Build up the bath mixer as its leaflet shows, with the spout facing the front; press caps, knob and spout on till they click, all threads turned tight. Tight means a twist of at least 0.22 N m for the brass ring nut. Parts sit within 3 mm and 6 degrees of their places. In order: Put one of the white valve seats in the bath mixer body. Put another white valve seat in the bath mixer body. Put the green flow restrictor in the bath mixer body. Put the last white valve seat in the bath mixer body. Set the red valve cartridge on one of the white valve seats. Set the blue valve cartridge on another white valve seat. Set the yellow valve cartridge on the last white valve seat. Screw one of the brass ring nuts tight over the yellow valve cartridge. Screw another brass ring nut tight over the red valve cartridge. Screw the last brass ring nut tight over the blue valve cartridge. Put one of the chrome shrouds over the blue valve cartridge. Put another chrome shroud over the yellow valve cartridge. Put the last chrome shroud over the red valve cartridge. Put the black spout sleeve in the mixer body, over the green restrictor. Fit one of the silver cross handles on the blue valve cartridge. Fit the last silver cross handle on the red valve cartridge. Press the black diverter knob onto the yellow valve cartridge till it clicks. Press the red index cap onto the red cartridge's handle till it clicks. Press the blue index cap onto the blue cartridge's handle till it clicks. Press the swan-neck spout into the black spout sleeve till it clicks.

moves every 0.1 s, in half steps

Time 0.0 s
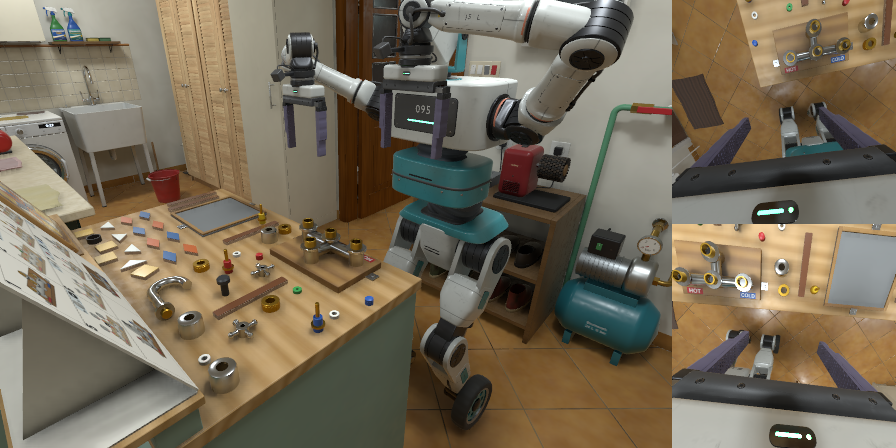C525 R479570510500600500434500575128e469514584 L541556451500600500434500575128e606501416

hold
R500494500 L500494500
R500480500e500482500 L500480500e500482500
R500466500e500464500 L500466500e500464500
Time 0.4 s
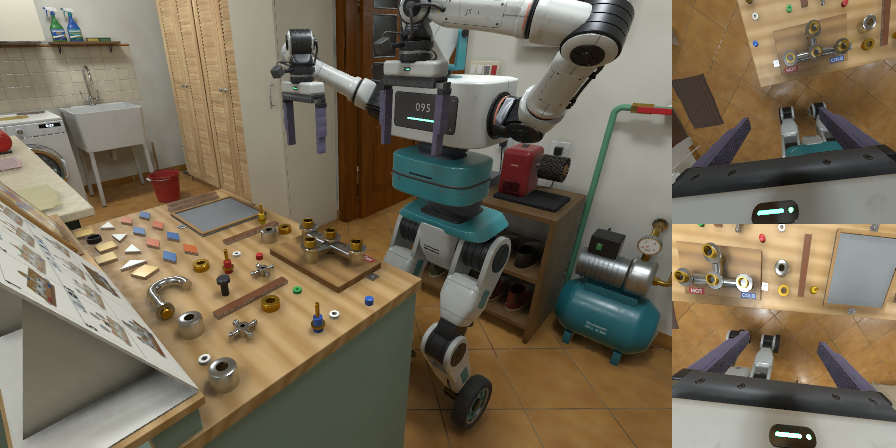C525 R479566510500600500434500575128e469512584 L541553451500600500434500575128e606500416

R500462500e500458500 L500462500e500458500
R500470500e500468500 L500470500e500468500
R500484500e500484500 L500484500e500482500
hold
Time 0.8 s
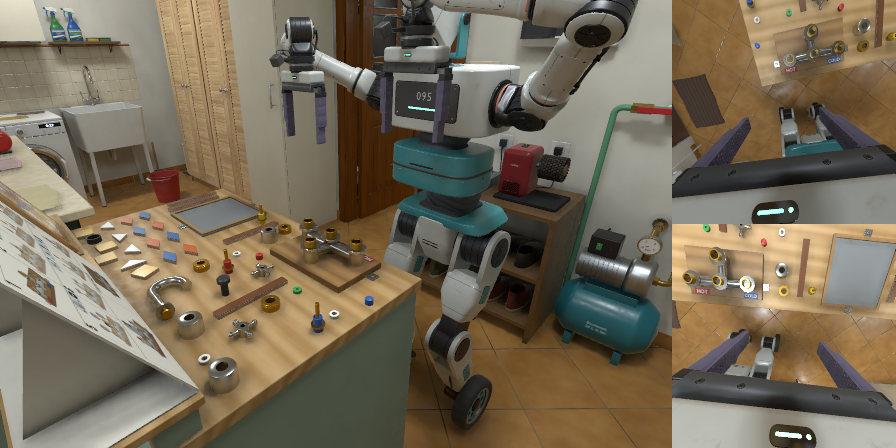C525 R479561510500600500434500575128e469505584 L541548451500600500434500575128e606493416

hold
hold
hold
R500500500 B500500501
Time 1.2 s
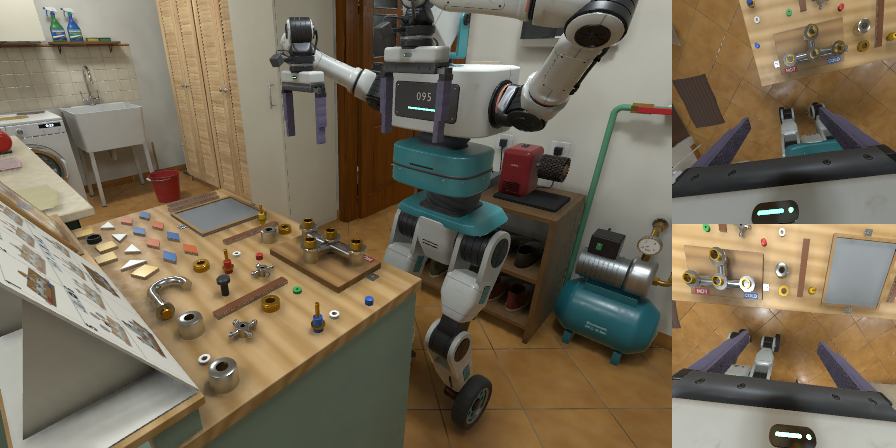C525 R479561510500600500434500575128e469505584 L541548451500600500434500575128e606493416

B500500505
B501500511
B502500518
B502500525
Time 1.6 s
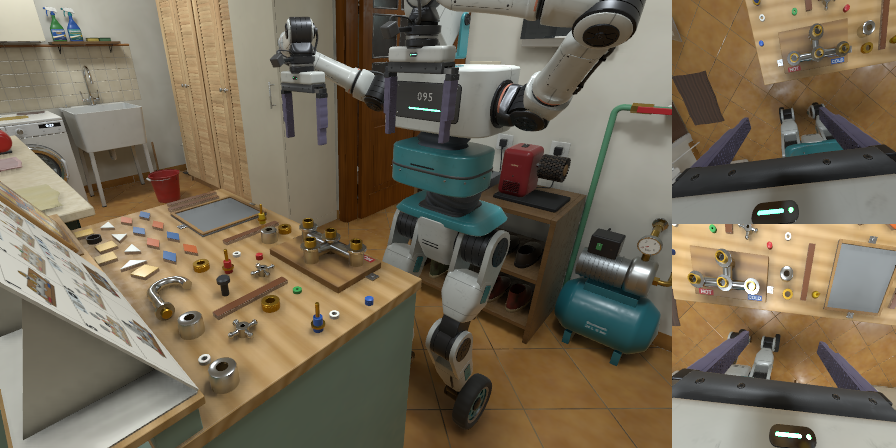C525 R480561505500600500431500573128e467505580 L544548449500600500431500573128e610493416

B502500531
R501500499 B502500538
B503500544
L501500499 B504500549
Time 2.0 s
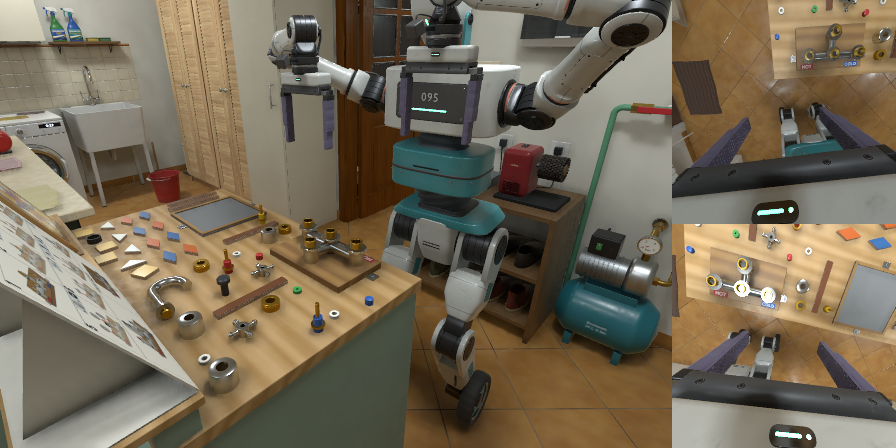C525 R482561494500600500424500565128e462505565 L552548445500600500424500565128e622493419

B504500554
B504500559
B505501564
B505501568
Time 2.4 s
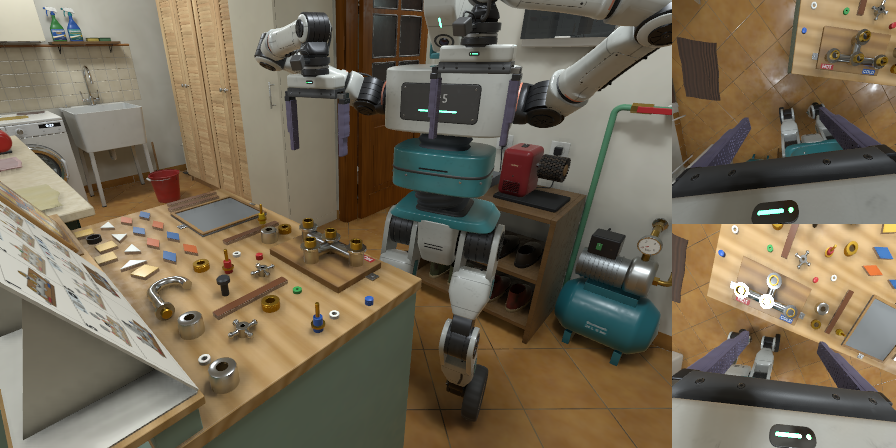C525 R491561472500600500412500548128e456505541 L569548438500600500412500548128e640493426

R501500497 B505500572
B506500575
B506500578
B506501580
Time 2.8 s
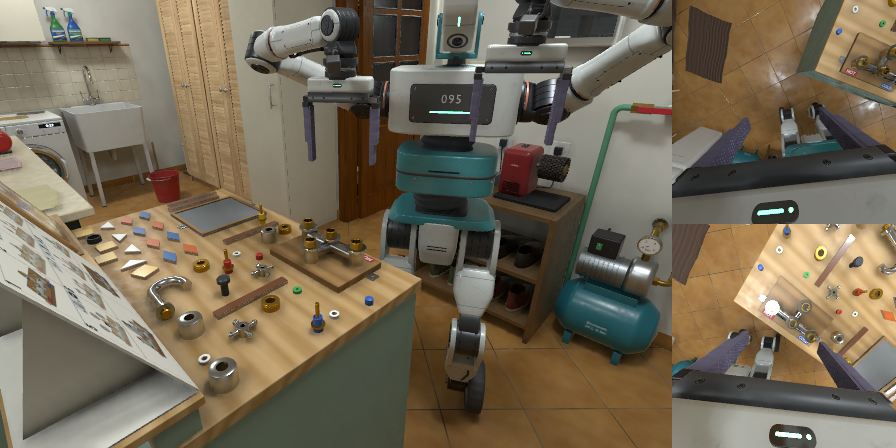C525 R504561452500600500405500530128e456505509 L587548434500600500405500530128e661493439

L502500499 B506501582
B506500583
B506500584
B506501584
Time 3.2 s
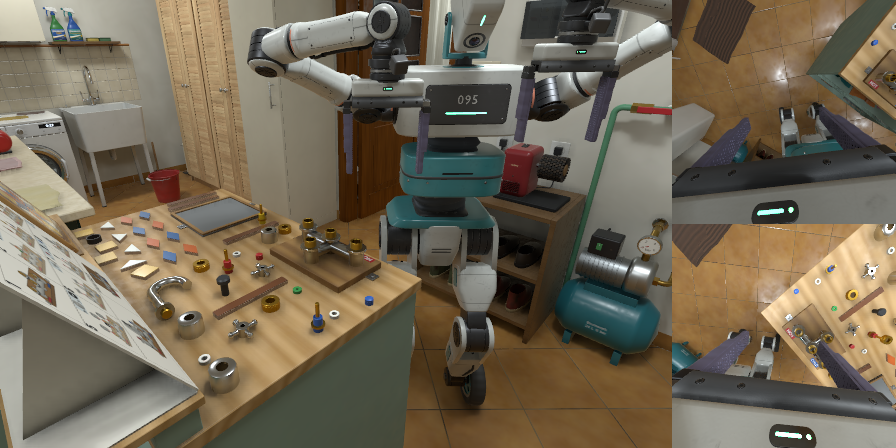C525 R525561431500600500400500505128e465505475 L610548436500600500400500505128e681493459

B506501583
B506500582
B506500581
B506500579
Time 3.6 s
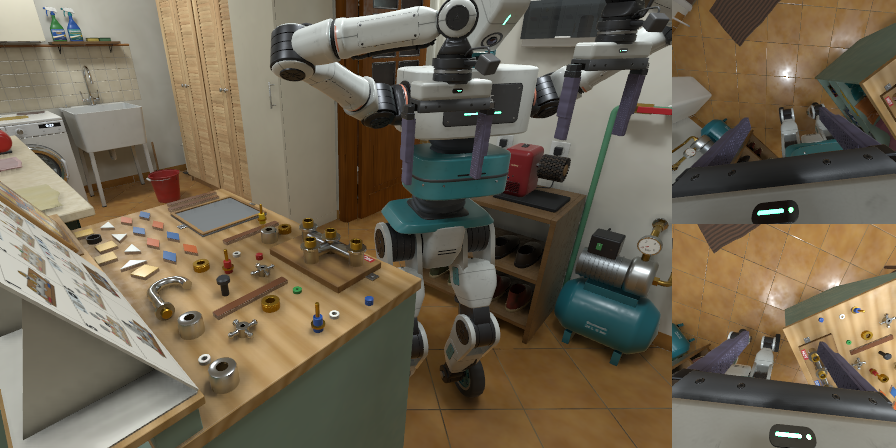C525 R554561416500600500403500477128e481505444 L634548444500600500403500476128e695493482

B505501576
B505501573
B505500570
B505500566
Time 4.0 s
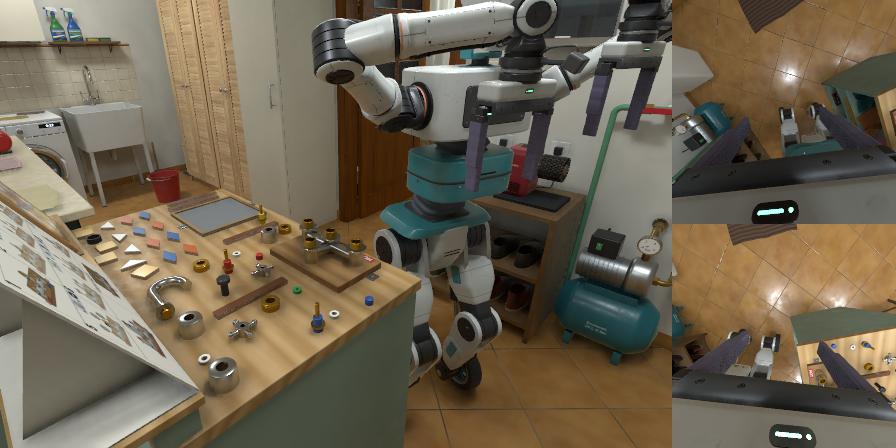C525 R579561410500600500410500456128e502505421 L651548455500600500410500456128e701493506

B505500561
B504500556
B504500551
B503500545
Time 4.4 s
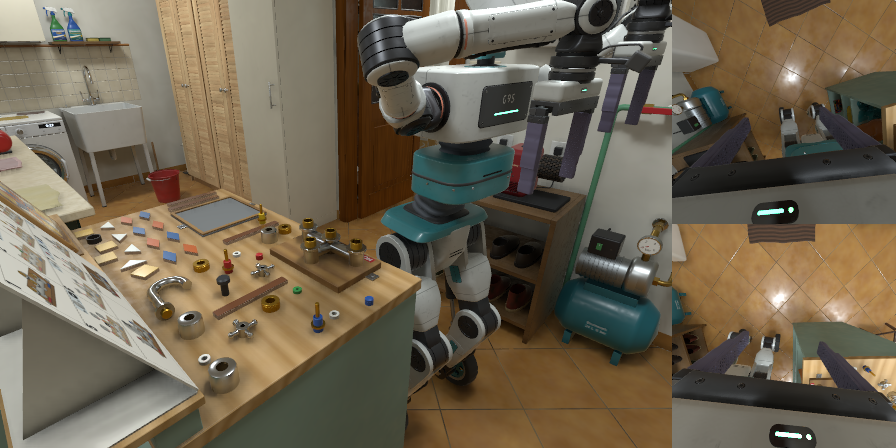C525 R598561409500600500419500441128e522505406 L662548465500600500419500441128e703493525

L498500499 B503500540
R497500500 B502500534
B502500527
B502500520
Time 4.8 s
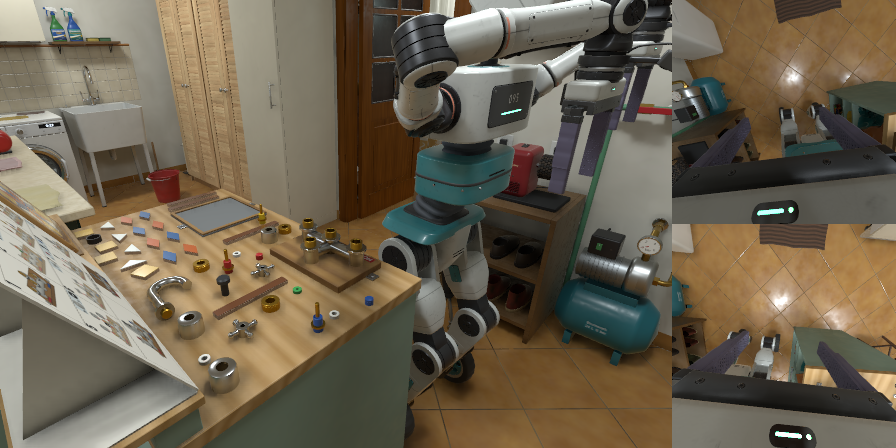C525 R609561410500600500425500434128e534505399 L667548472500600500425500434128e702493537

B501500514
R499500499 L500500497 B500500508
L499500499 B502500501
B506500493
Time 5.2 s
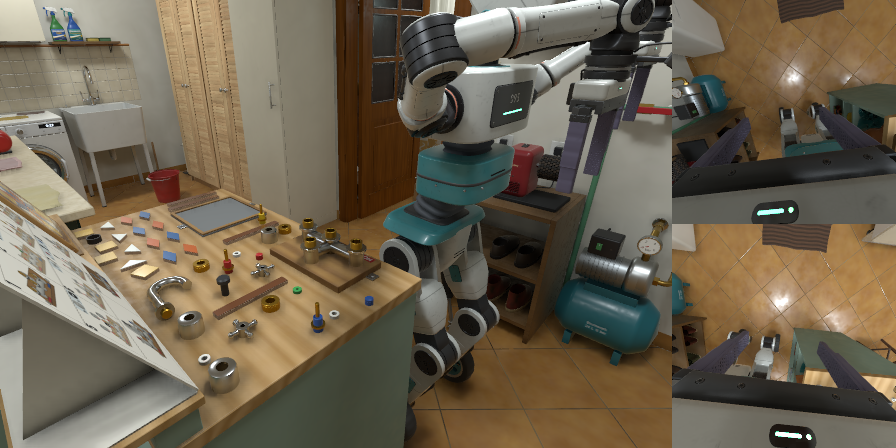C525 R610561410500600500426500433128e538505398 L668548473500600500426500433128e702493539

B513500486
B520500479
B526500473
B532499466
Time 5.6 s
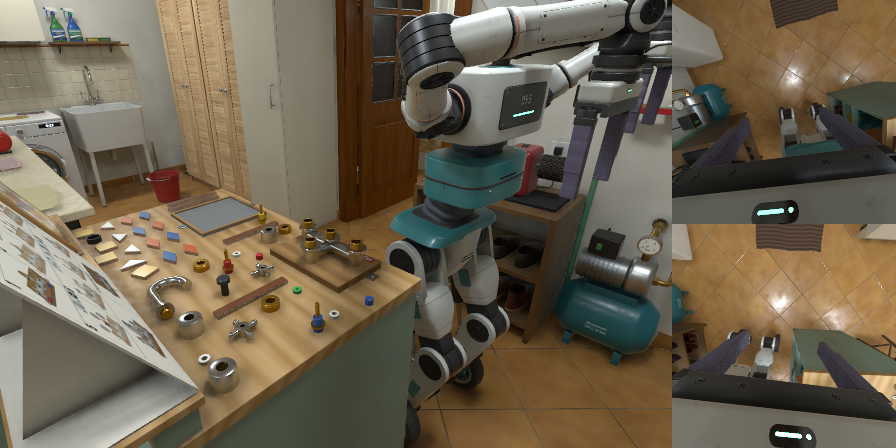C525 R609561403500600500422500437128e536505395 L671548462500600500422500437128e708493526

B538498459
B544498453
R500502497 B549498448
B554498443
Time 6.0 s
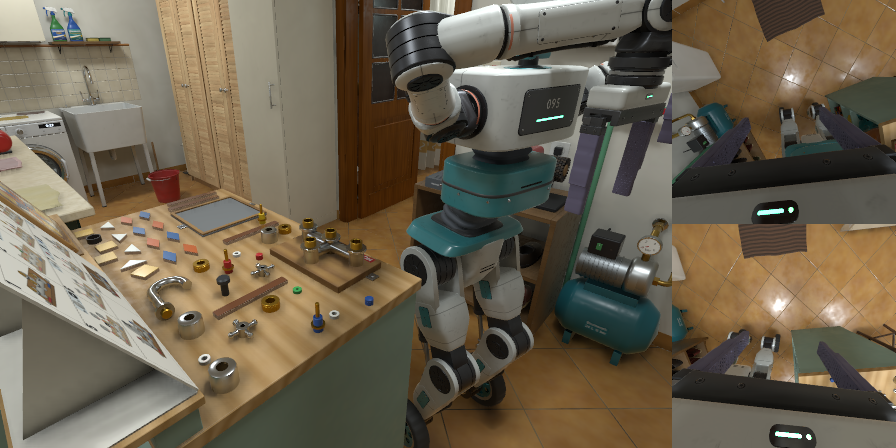C525 R604561383500600500413500450128e531505388 L674548432500600500413500450128e720493494

R498500499 L499500497 B558497438
B561496434
B564495431
B567495428
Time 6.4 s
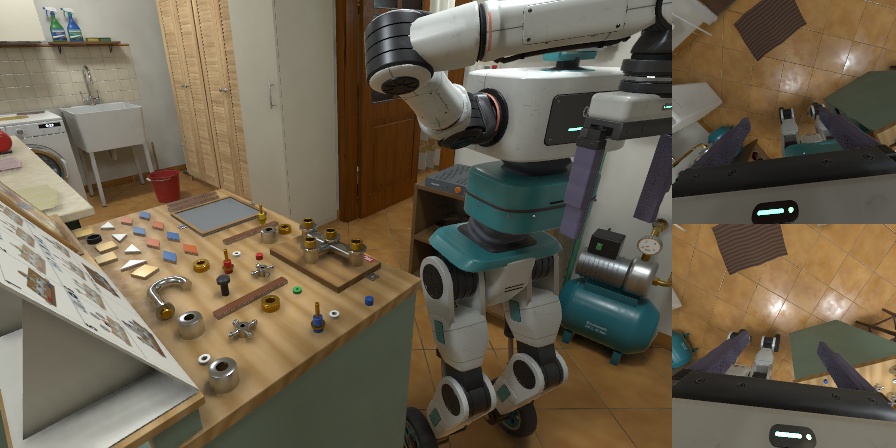C525 R592561360500600500405500469128e522506381 L671548394500600500405500469128e728493447

B570495425
B571495424
B572495423
B572495423
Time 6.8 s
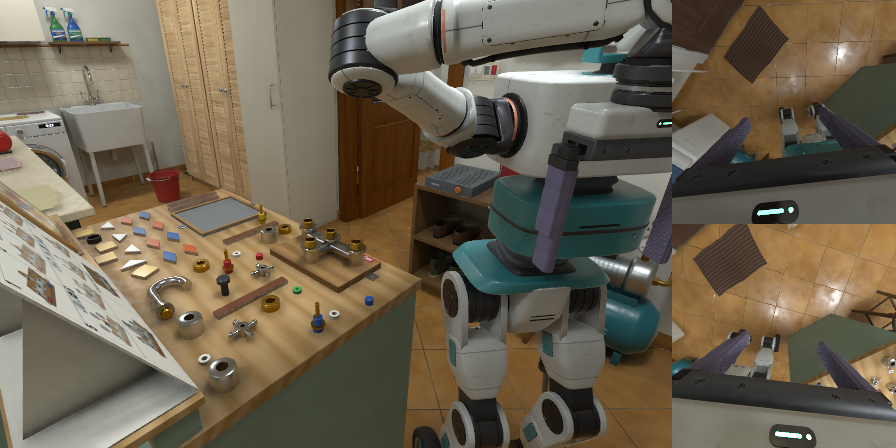C525 R574561337500600500400500492128e510506374 L658548352500600500400500492128e726493390

B571495423
B570495424
B569495426
B567496429
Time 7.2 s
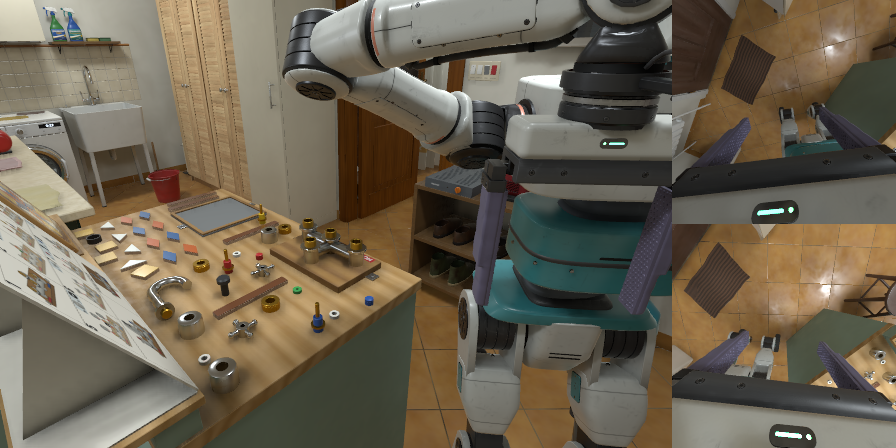C525 R551561320500600500401500515128e497506370 L637548314500600500401500515128e712493336

B563496432
B560496435
B556497439
B552498444
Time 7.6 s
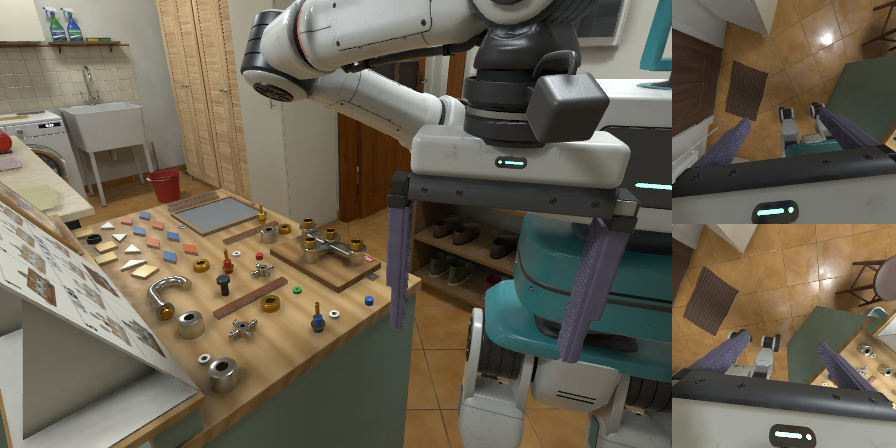C525 R529561310500600500406500534128e486506369 L612548288500600500406500534128e689493293

B547498450
B542498456
B536499461
L501500502 B530499467
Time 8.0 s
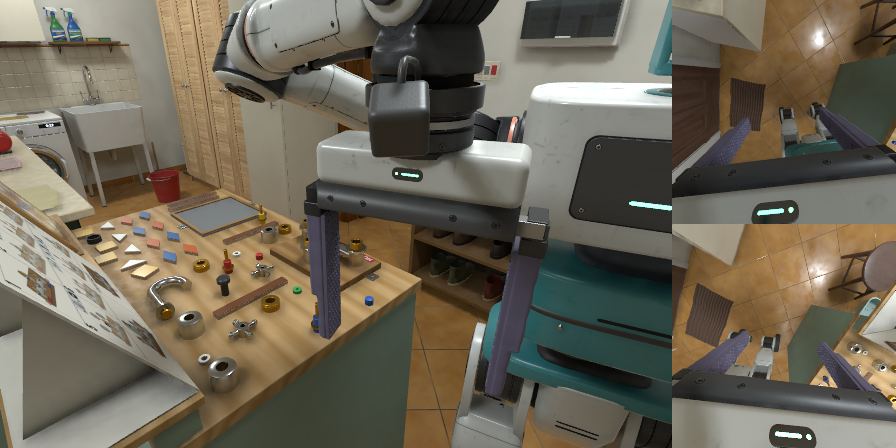C525 R515561305500600500411500545128e478506370 L594548274500600500411500545128e668493266

B523499474
B517500482
R503500501 B511500489
R503500498 L504500500 B505500495
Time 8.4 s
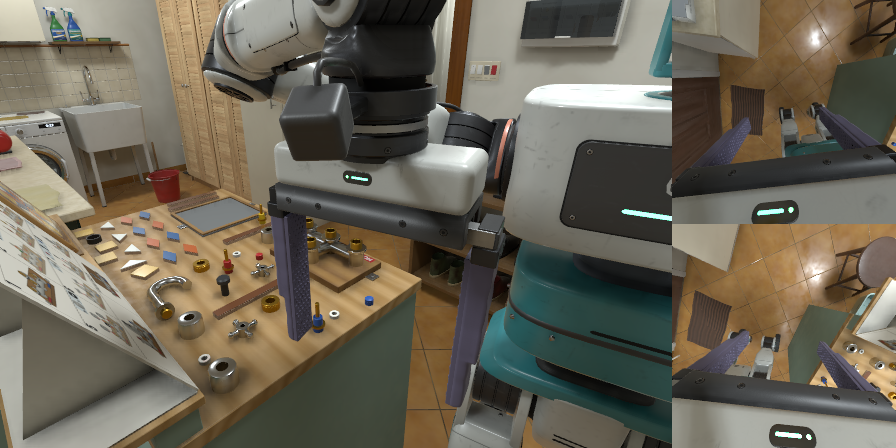C525 R507561304500600500414500550128e474506370 L585548268500600500414500550128e658493256

L503500501 B501500496
B500500492
B501500486
B502500479
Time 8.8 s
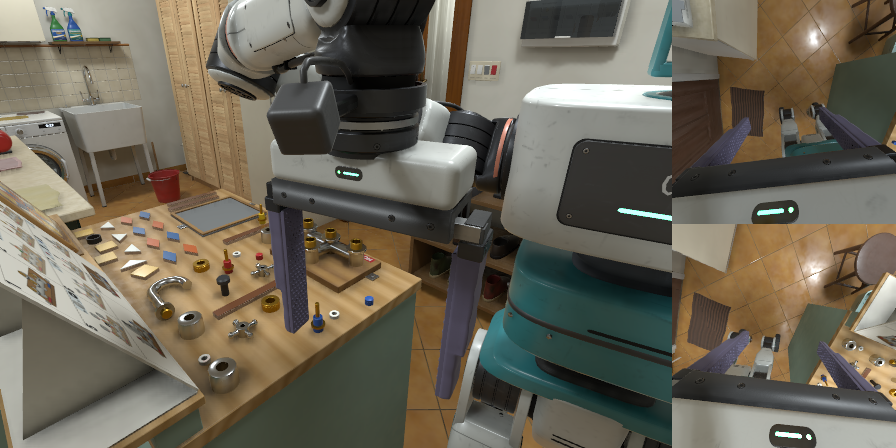C525 R506561307500600500415500553128e475505373 L582548268500600500415500553128e656493254

R498500501 B503500473
B504500468
B504500462
B504500457
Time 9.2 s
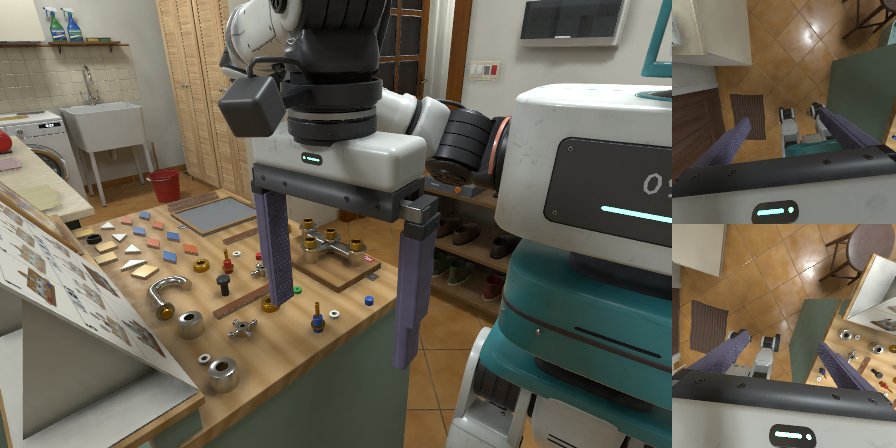C525 R500561316500600500421500562128e476506384 L572548269500600500421500562128e645493248

L498500501 B505500452
B506500447
R498500501 B506500442
B506499438
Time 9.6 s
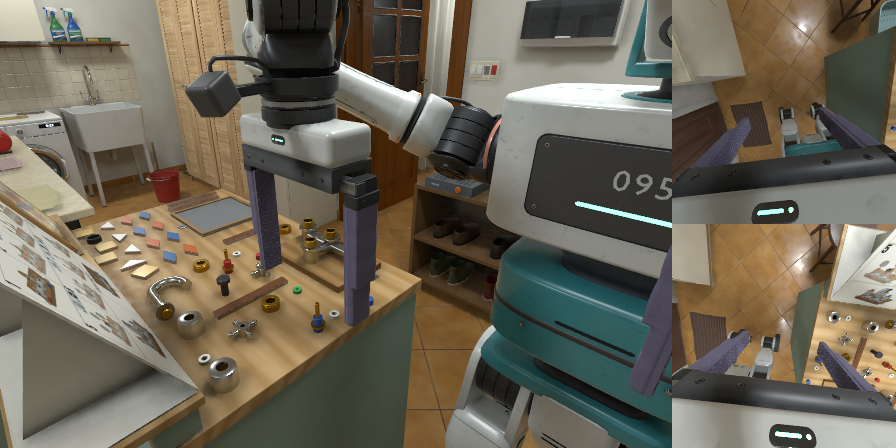C525 R493561329500600500431500572128e480506402 L558548273500600500431500572128e625493241

B506499434
B507500430
B507500427
B507499424
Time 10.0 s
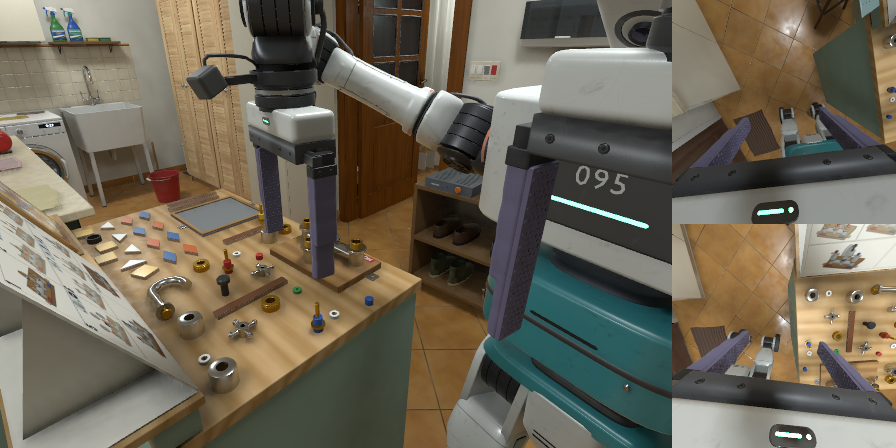C525 R488561354500600500450500587128e490506425 L537548284500600500450500587128e598493237

L499498502 B508499422
B508500420
B508500418
B508499416
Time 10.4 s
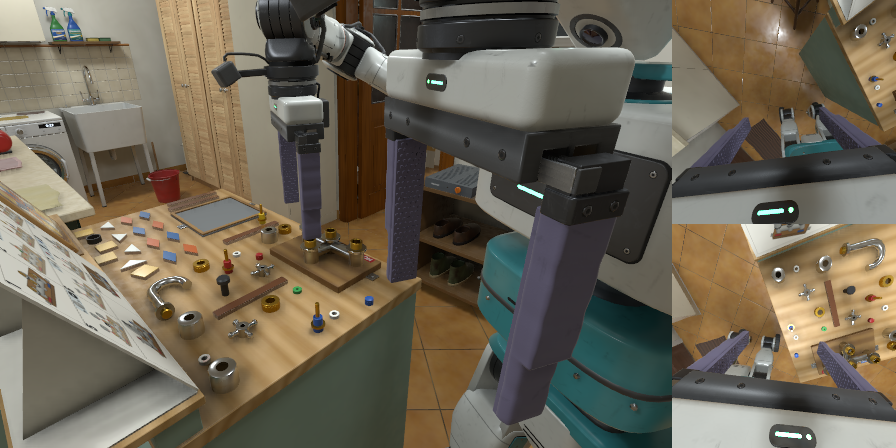C525 R488561379500600500473500596128e508506448 L518548300500600500473500596128e566493239

B508499415
B508499415
B509499416
B509500416
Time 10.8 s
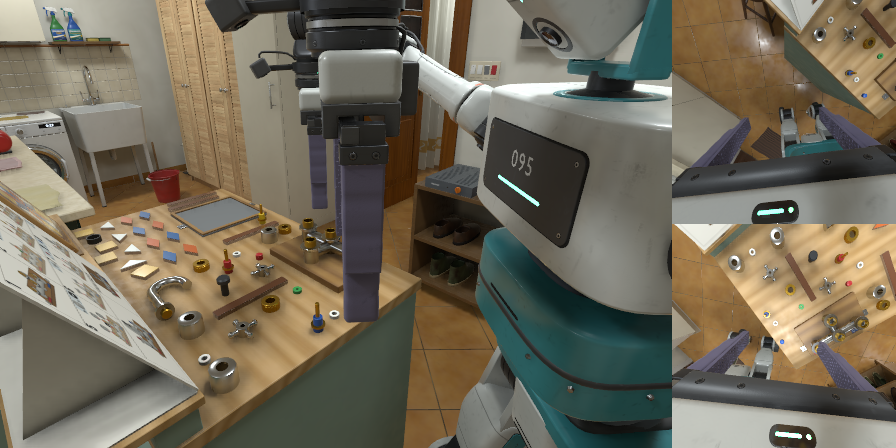C525 R493561403500600500496500600128e531506467 L505548318500600500496500600128e534493250

B508500417
B508499418
B508499420
B507499422
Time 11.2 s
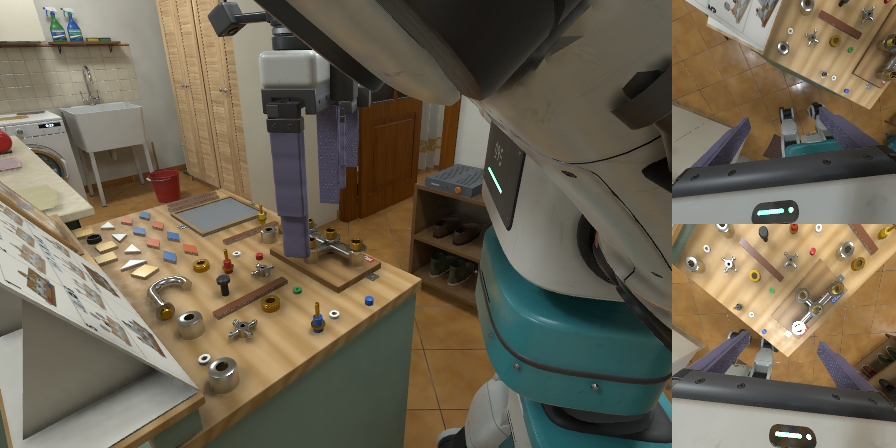C525 R507561429500600500524500597128e558506478 L495548344500600500524500597128e506493268

B507500425
B507500428
B507500431
B507499435
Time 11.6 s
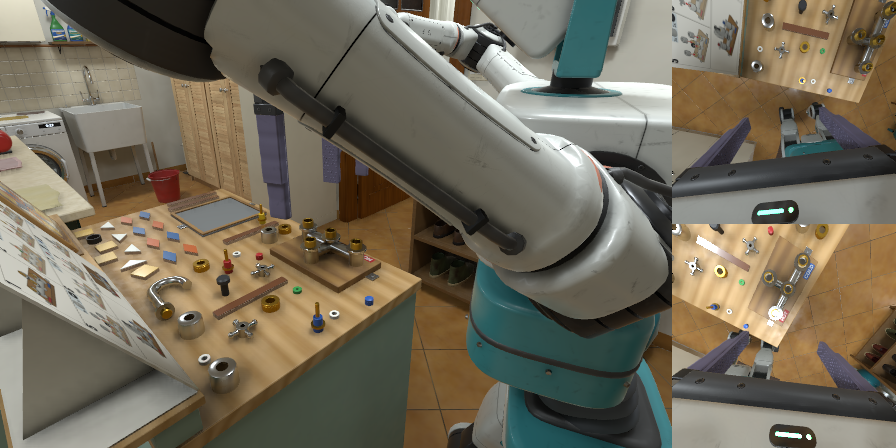C525 R523561445500600500544500590128e584506483 L492548365500600500544500590128e487493289

B506499439
B505500443
B505500448
L499500498 B505500453
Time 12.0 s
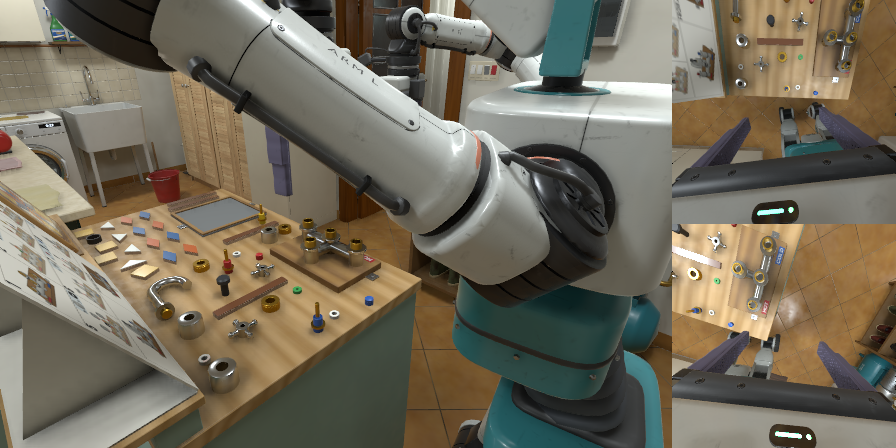C525 R537561455500600500559500581128e604506482 L493548382500600500559500581128e475493308

B504500458
B503500463
R499500498 L500500497 B503500469
R499500498 B503500475
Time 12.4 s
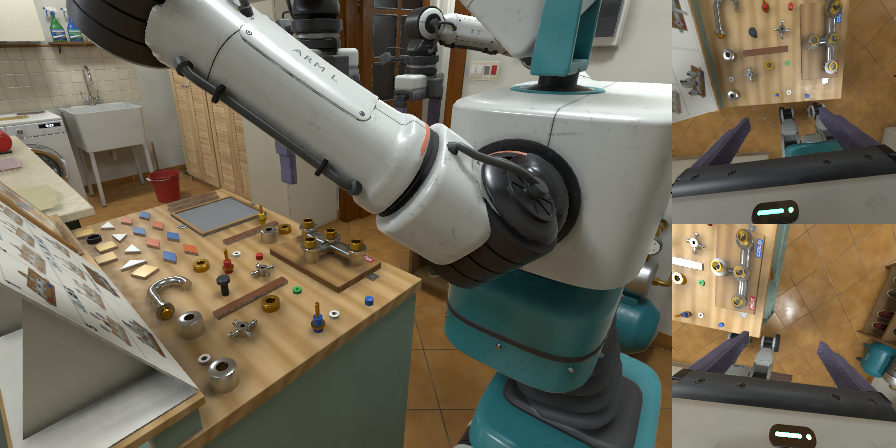C525 R547561461500600500567500574128e617506480 L495548392500600500567500574128e469493322

B502500481
B501500487
B501500493
R499500499
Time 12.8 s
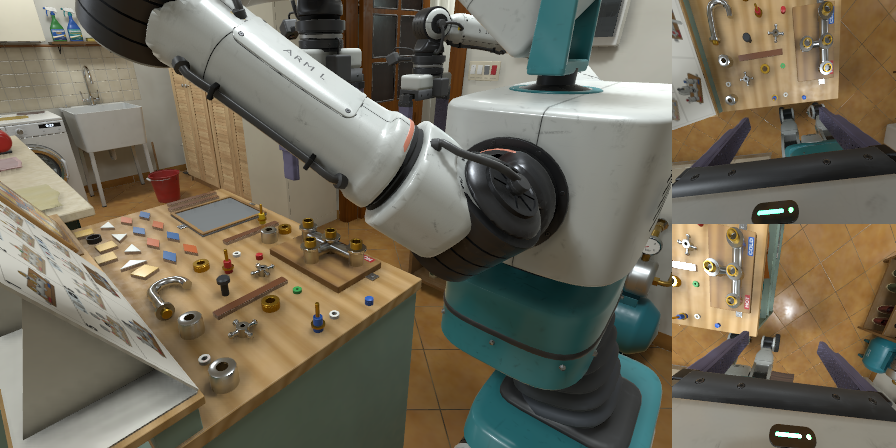C525 R550561462500600500569500572128e622506478 L496548395500600500569500572128e467493327

R497500500 B500500498
B500500497
L501500499 B500500496
B501500494
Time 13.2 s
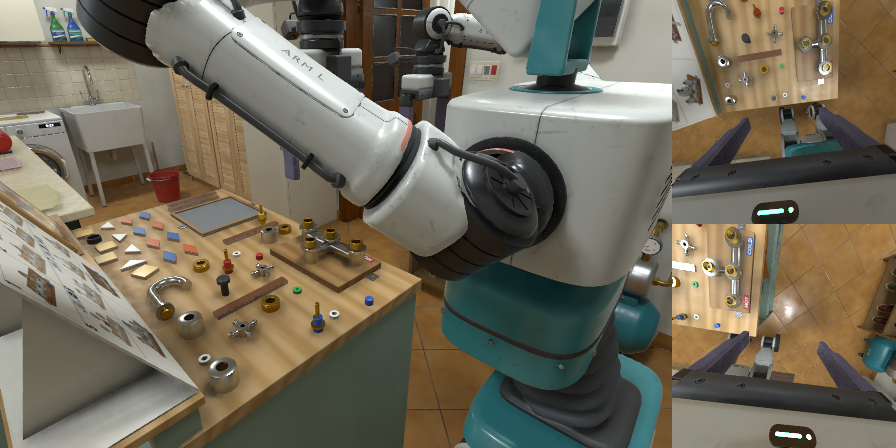C525 R551561462500600500570500571128e623505478 L497548396500600500570500571128e467493328

B501500492
B501500491
B501500490
B501500489
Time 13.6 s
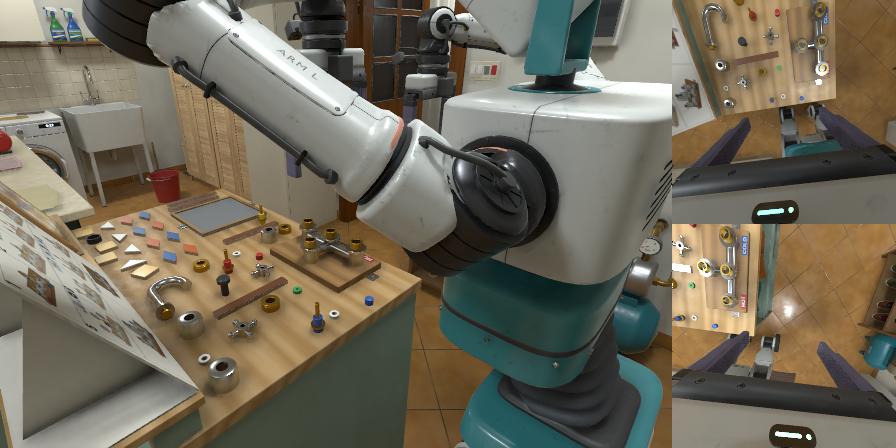C525 R553561463500600500572500569128e626505477 L497548399500600500572500569128e465493331

B501500488
B501500487
B501500486
B502500485
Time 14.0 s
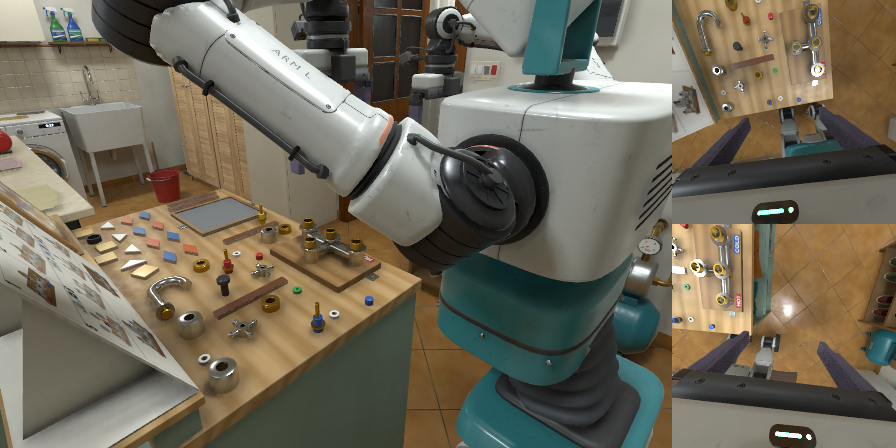C525 R557561465500600500575500566128e630506476 L499548402500600500575500566128e464493336

B502500484
B502500483
B501500483
B502500483
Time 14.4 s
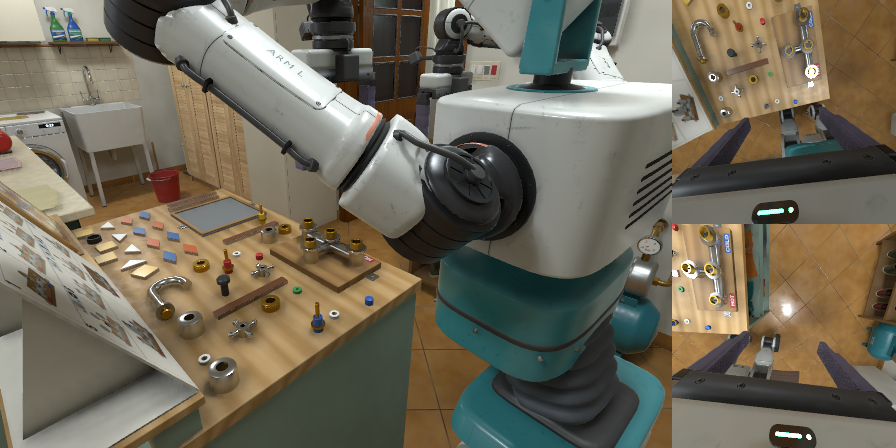C525 R562561466500600500578500562128e636506474 L501548407500600500578500562128e463493343

B502500483
B502500483
B501500482
B501500482
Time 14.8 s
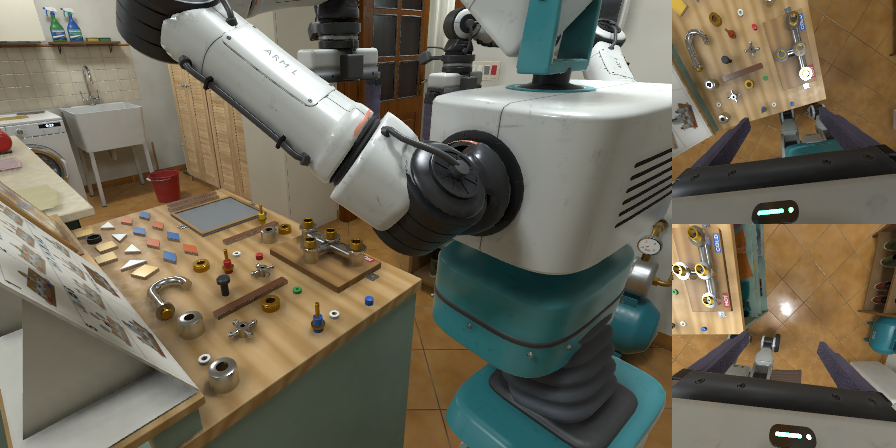C525 R567561468500600500581500558128e641506471 L503548411500600500581500559128e462493350

B502500483
B502500484
B502500484
B501500485
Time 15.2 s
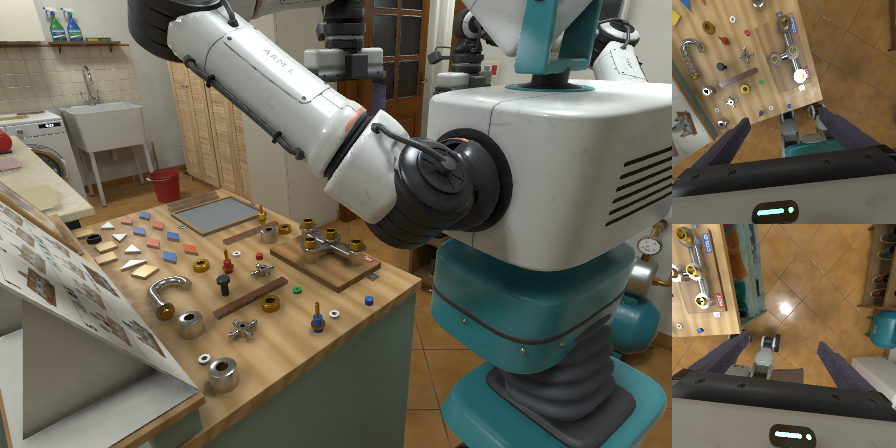C525 R573561469500600500584500554128e646506468 L505548416500600500584500554128e461493356

B501500486
B501500487
B502500488
B501500489
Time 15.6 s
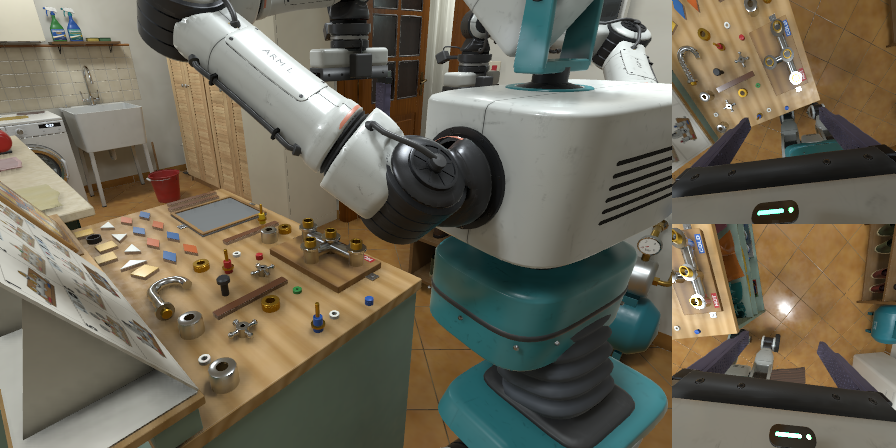C525 R577561470500600500586500550128e651506466 L507548420500600500586500551128e461493362

B501500490
B501500491
B501500493
B500500494
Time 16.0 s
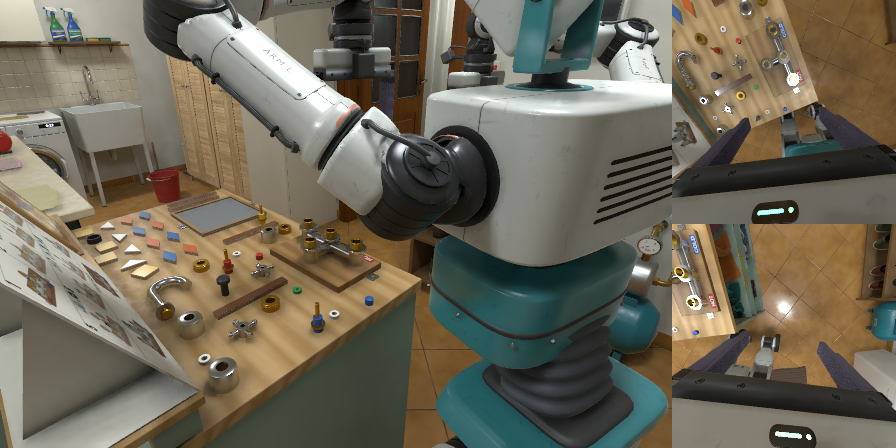C525 R579561470500600500588500548128e653506464 L509548422500600500588500548128e461493365

B500500496
B500500497
hold
hold
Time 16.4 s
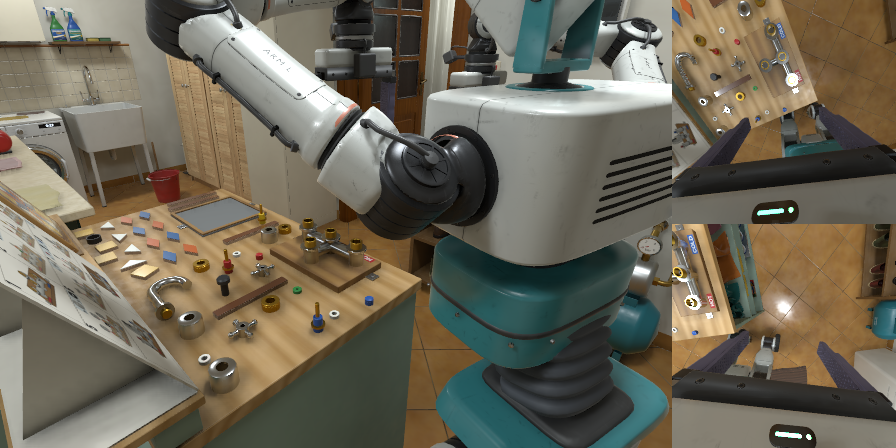C525 R580561470500600500588500548128e654506464 L509548422500600500588500548128e461493366

hold
hold
hold
hold
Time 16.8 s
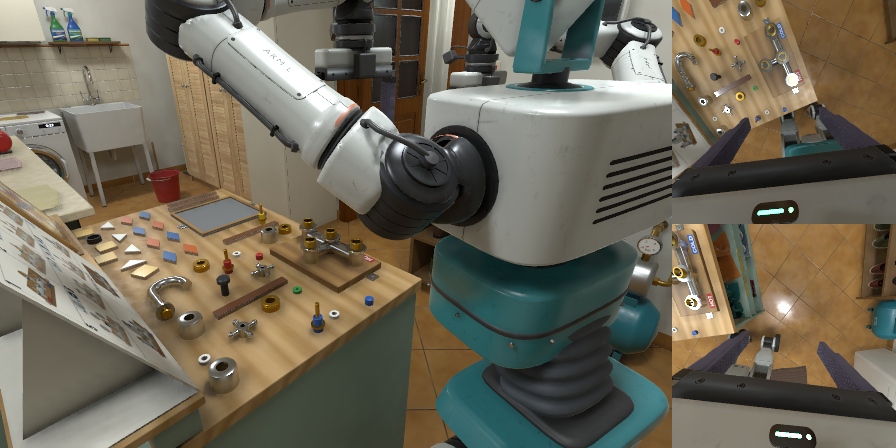C525 R580561470500600500588500548128e654505464 L509548422500600500588500548128e461493366

hold
hold
hold
hold
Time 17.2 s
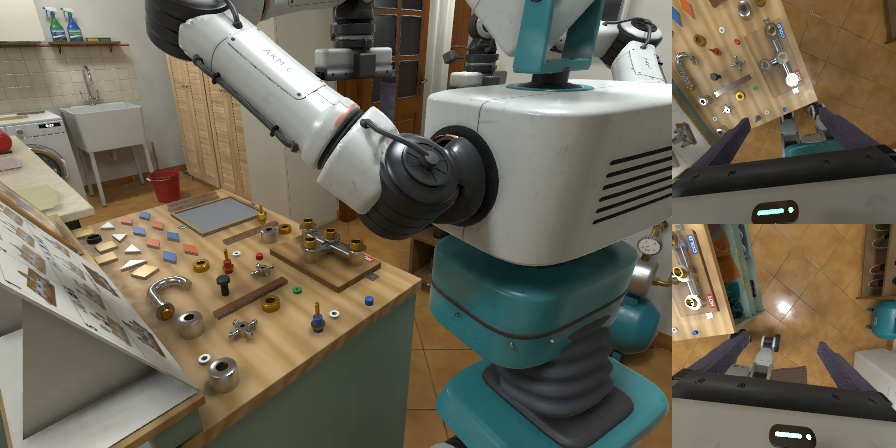C525 R580561470500600500588500548128e654505464 L509548422500600500588500548128e461493366

hold
hold
hold
hold
